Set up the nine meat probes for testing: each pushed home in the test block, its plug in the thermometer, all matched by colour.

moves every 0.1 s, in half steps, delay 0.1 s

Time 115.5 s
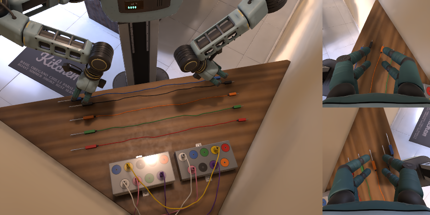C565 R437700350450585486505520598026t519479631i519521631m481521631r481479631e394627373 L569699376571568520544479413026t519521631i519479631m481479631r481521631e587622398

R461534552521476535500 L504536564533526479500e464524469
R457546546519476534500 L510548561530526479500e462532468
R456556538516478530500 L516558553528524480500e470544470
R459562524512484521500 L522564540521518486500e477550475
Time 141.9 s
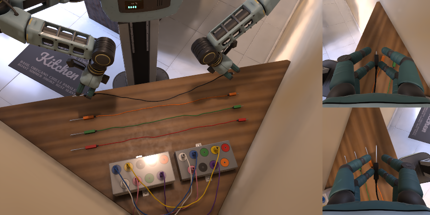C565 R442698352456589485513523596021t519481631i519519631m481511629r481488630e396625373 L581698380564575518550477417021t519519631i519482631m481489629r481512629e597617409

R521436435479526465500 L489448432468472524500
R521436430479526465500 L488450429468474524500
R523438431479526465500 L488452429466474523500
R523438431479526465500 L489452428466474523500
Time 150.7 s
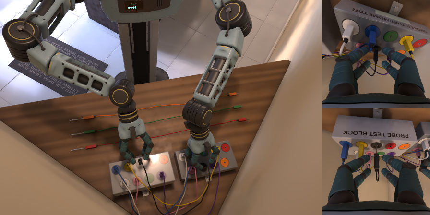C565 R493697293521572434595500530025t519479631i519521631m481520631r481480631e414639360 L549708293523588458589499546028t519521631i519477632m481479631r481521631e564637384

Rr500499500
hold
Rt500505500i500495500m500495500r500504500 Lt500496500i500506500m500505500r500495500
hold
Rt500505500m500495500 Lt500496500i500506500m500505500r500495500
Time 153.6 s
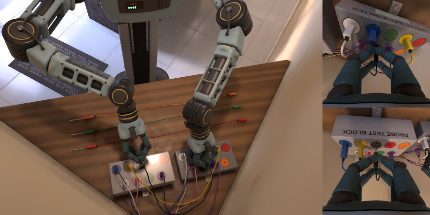C565 R494696293521572434595499530000t519497631i519507632m481507631r481492631e414639360 L549707293523588458589499546000t519504631i519495633m481492631r481508631e565637384

R501506503 L501502503
R501516503t500524485i500464473m500467477r500534476 L501506503t500476484i500538471m500534476r500465476
R501526503t500525484i500463472m500466475r500535475 L501510503t500475484i500539470m500535475r500464475
R499538502i500462471m500466475r500536475 L500514500t500475484
R500546500 L501522498i500540469
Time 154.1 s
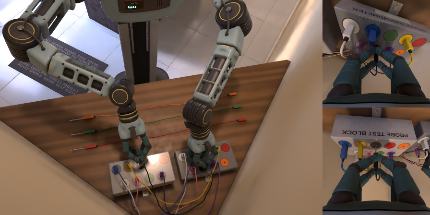C565 R494697293522571433595499530000t519497631i519506632m481507631r481492631e414640360 L549708293523588458589499546000t519504631i519495633m481492631r481508631e564637384

R499554497 L501530498
R499558497m500466475 L500534496502500501500
R501546498504500502500 L501534498
L503526499
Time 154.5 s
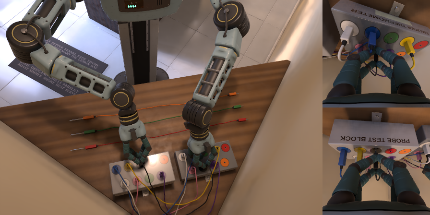C565 R494702293522571433595499530000t519497631i519506632m481507630r481492631e415643360 L549711293523588457589500546000t519504631i519495633m481492631r481508631e563640384

hold
R501520498
hold
hold
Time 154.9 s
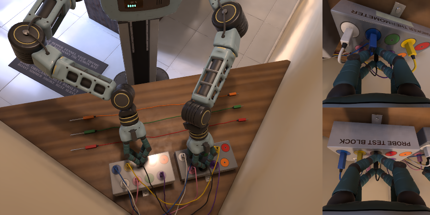C565 R494703293522570432595500530000t519497631i519506632m481507630r481492631e415644360 L549711293523587456589500546000t519504631i519495633m481492631r481508631e563640384

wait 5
R501514498t500522485i500465474m500468478r500533477 L503516499t500478486i500537473m500533478r500467478
R501506498t500508493i500481487m500483490r500518489 L503508499t500491493i500520486m500518489r500482489
R501502498t500490499i500504497m500505499r500497498 L503502499t500509499i500496496m500496498r500503498
R499496502t500483500i500515499m500514500r500487500 L504496500t500517500i500484498m500487500r500513500
R495484511504498502500t500485501m500516501r500486500 L500482509504502500500i500482500m500485501r500515501
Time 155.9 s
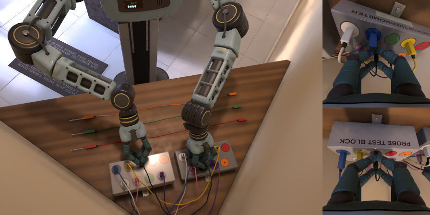C565 R494703293521571433595500530000t519494630i519506631m481507630r481491630e415644360 L549711293523587457589500546000t519506630i519495631m481491630r481508630e563640384

R491468527503498504500m500514501r500486501 L495462520505504498500i500486501m500487502r500513502e508466506
R487450545504494506500m500505501r500495501 L487438534508506497500i500495501m500495501r500505501e509450509
R479442556505492512500r500500501 L487426545511510496500i500499500m500499500
R470442561509486518500r500502500 L495424555520516492500m500501500r500499500
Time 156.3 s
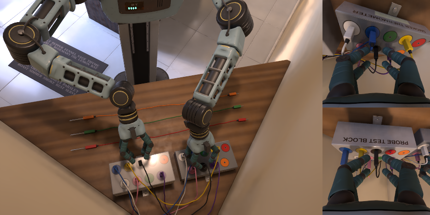C565 R493700296521573435595501531025t519479631i519520631m481523631r481477631e412641361 L548706294522589459589498545026t519521631i519479631m481478631r481522631e565635385

R463448560514482525500m500499500 L505432561526522488500
R461460552519478530500 L517448564532528485500
R462470546520476532500 L524462564535530484500
R462480537521474535500 L529472562535530484500
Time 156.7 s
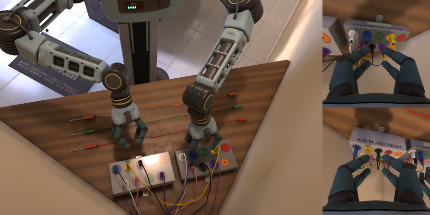C565 R487691306517579442591510540026t519479631i519521631m481522631r481479631e406635364 L548695304524592468593487533026t519521631i519479631m481479631r481522631e569625388

R461486534521474535500 L532476561537530485500
R461488529521474535500 L533478559537530485500
R461490529521474535500e503478504 L534480557537530485500
R462492530521474535500e508478502 L532480556536530482500
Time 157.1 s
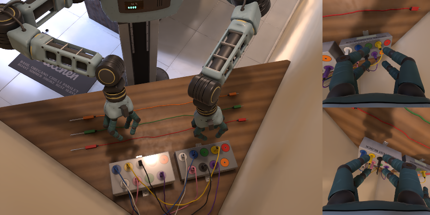C565 R480688312509588453581521555026t519479631i519521631m481522631r481479631e404632366 L553690314528594482596474512026t519521631i519479631m481479631r481522631e573622391

R462494530521474535500 L531482558536530482500
R462500530521474535500 L531484558536530482500
R461504529521474535500 L532486556535530484500
R462512532521474535500 L532492556537530485500
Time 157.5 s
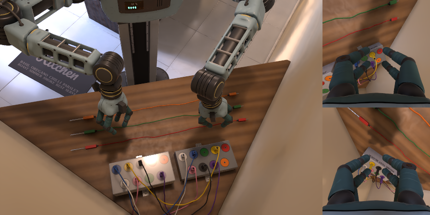C565 R473687317497593465566528570026t519479631i519521631m481522631r481479631e404628366 L559687324536593495593464489026t519521631i519479631m481479631r481522631e575619392

R462516532521474535500 L532498556538530483500
R462520532521474535500 L531508558538530483500
R462524532521474535500 L529516557536530482500
R462524532519474534500 L529522557535530484500
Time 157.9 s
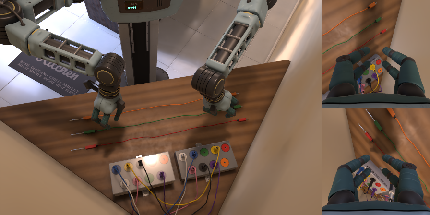C565 R466690322483595475548531582026t519479631i519521631m481522631r481479631e406628366 L564686333545589507585460465026t519521631i519479631m481479631r481522631e577618394

R462526535519474534500 L529526557535530484500
R463526533519474534500 L529528557535530484500
R463526533521474535500 L529528557535530484500
R463528533521474535500 L530528555535530484500
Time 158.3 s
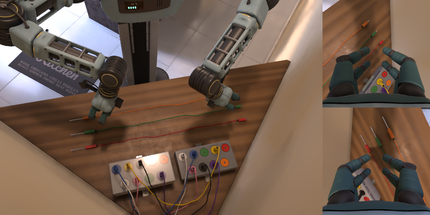C565 R459694327468593481528528592026t519479631i519521631m481522631r481479631e407628365 L570690342555582516573462443026t519521631i519479631m481479631r481522631e579618394

R463528533521474535500 L529530555535530484500
R463530533519474534500 L528530556535530484500
R464528531519474534500 L528530556535530484500
R464530531519474534500 L528530556535530484500
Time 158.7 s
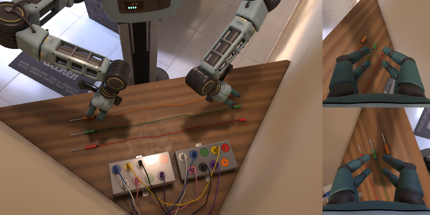C565 R453699333452587486508520598026t519479631i519521631m481522631r481479631e409629364 L575695352566572520557469424026t519521631i519479631m481479631r481522631e580620395

R464536531519476534500 L528530556535528484500
R461546529517476533500e526514488 L526532555533528483500e493510492
R459556524516478530500 L527536554533530483500e492514489
R460560513513482522500 L530548551532528485500e491520487
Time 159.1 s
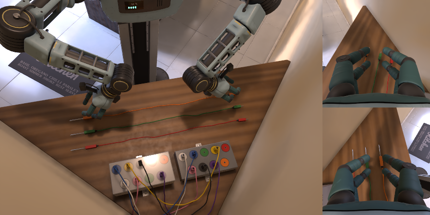C565 R446705338438577487491509599026t519479631i519521631m481522631r481479631e413631362 L580700361576561521540481410026t519521631i519479631m481479631r481522631e580621394

R465560507510488516500 L535558547531526487500
R473550500506492510500 L536564536523520489500
R482538500 L533562523517514493500e506550487
R489522499501498503500 L527550513509510496500e513548493
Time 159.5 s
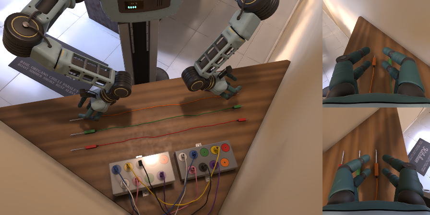C565 R440715339430570486482501598026t519479631i519521631m481522631r481479631e415635360 L586709368584550519524495403026t519521631i519479631m481479631r481522631e579625392

R495512502 L521538508506506496500e515544496
L513524506
R499502502 L506514505
hold
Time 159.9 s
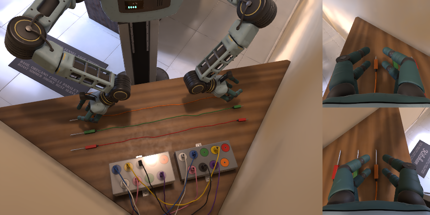C565 R438718339429569486481500598026t519479631i519521631m481522631r481479631e415637360 L590717370587547517520500402026t519521631i519479631m481479631r481522631e581632391

hold
hold
R499506502500498500500m500499500 L502508501r500499500
R497514501t500507498i500489497m500489497r500511497 L502516501t500493498i500512496m500512496r500488496e508520502
R497524501t500502500i500498500m500497500r500502500 L502526501t500497500i500502500m500503500r500497500e509532500
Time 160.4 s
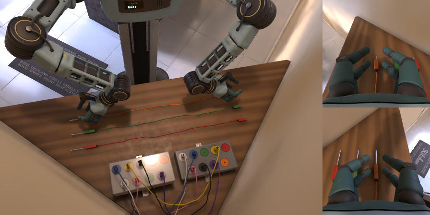C565 R438719339430570486480500598026t519479631i519521631m481522631r481479631e415637360 L590718370587547517520500402026t519521631i519479631m481479631r481521631e581633391

R497526501t500509497i500485495m500485495r500514495 L501526503t500490497i500516495m500516494r500484494e509536500
R499524502t500498501i500503501m500503501r500497501 L501524503t500502501i500498501m500498501r500502501
R501520503 L501520503i500496502m500495502r500505502
R501514503 L499514502r500508503
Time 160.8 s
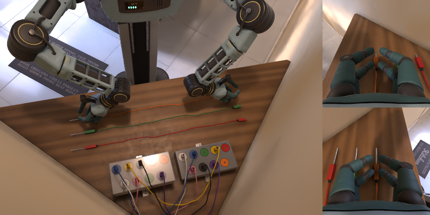C565 R438723339429569486480500598010t519486629i519512629m481512629r481488628e416639360 L591722370587547517520500402009t519514629i519489628m481489628r481511628e582638391

L499510502
R499504502
hold
Li500499500
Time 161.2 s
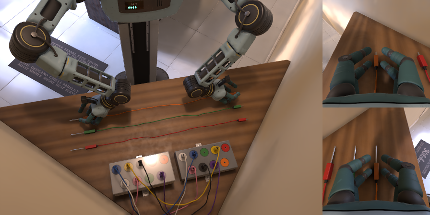C565 R438725339429569486480500598021t519481631i519518631m481519631r481482631e417640359 L591724370587547517520500402021t519519631i519482631m481482631r481518631e582640390

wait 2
Rm500483496r500516496
Rm500479491r500521491
Rm500479490r500521490
Rm500479489r500520489
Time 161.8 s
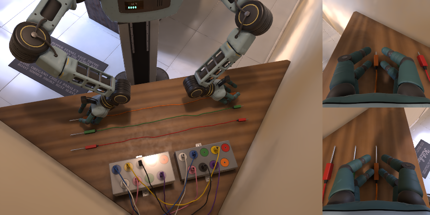C565 R438725339430569486480500598021t519481631i519519631m481512630r481488629e417640359 L591725370587547517520500402022t519519631i519481631m481481631r481518631e582640390

Rr500520489
Rm500480489
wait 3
Lm500517496r500482495
Lm500521491r500479491
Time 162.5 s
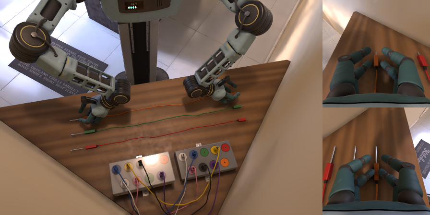C565 R438725339430569486480500598021t519481631i519519631m481511629r481489629e417640359 L591725370587547517520500402022t519519631i519481631m481482631r481518631e582640390

Lm500521490r500479490
Lm500521489r500480489
Lr500480489
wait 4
R504482502496504494500 L497482501496496504500
R507464504493510487500 L494464499488490510500
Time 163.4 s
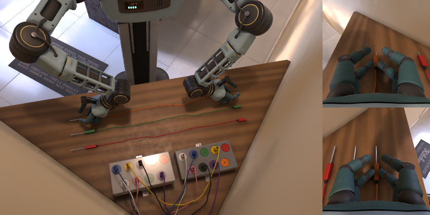C565 R438725339430569486480500598021t519481631i519519631m481511629r481489629e417640359 L591725370587547517520500402022t519519631i519481631m481488630r481511629e582640390

R512442504487516478500 L489440499480482517500
R514428507485520472500 L486426497474478521500
R517418506483524467500 L483416498471474521500
R517414506481526466500 L484414496469474522500
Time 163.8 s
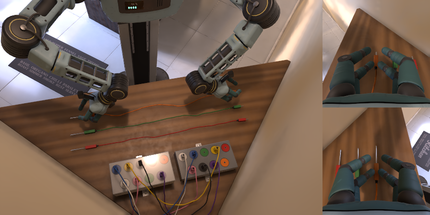C565 R440717339436576486487508599021t519481631i519519631m481511629r481489629e411636362 L589717369581556519528493404022t519519631i519481631m481488630r481511629e587633394

R519414503481526466500 L486414493469472522500
R523418498481526466500 L489418490468472524500
R532424489481526466500 L497426483468472524500
R538428481482526464500 L505436476468472524500
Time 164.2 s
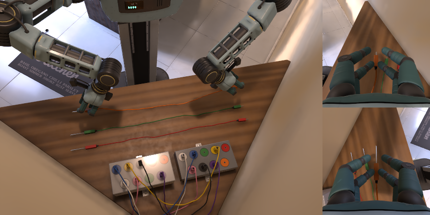C565 R443703339451586485505520598021t519481631i519519631m481511629r481489629e401630367 L586703368569570519544480412022t519519631i519481631m481488630r481511629e595624403

R545432473482526464500e492480512 L513444469469474522500
R549436469482526464500e498478508 L518448464469474522500
R551438465481526466500 L519450462469474522500
R553438466481526466500 L519452462468472524500
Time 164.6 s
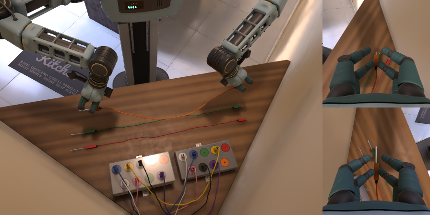C565 R451692335467593482525527593021t519481631i519519631m481511629r481489629e398627370 L587693363555582515560473425022t519519631i519481631m481488630r481511629e601620411

R553438466482526464500 L518452464468472524500
R553438466482526464500 L517452462468472524500
R553438466480526463500 L516454463468474524500
R555440467479526465500 L515454461468474524500
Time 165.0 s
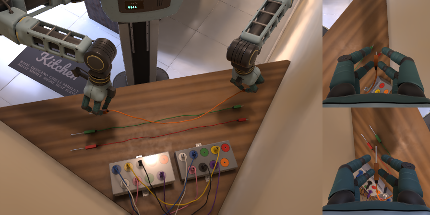C565 R460681328483596476545529585021t519481631i519519631m481511629r481489629e399624371 L590685356541591507576470442022t519519631i519481631m481488630r481511629e605620418

R555440465479526465500 L514454462468474524500
R555442465481524466500 L513454462469474522500
R549448464483524467500 L511460461470476521500
R541458467485520472500 L505468462473480518500
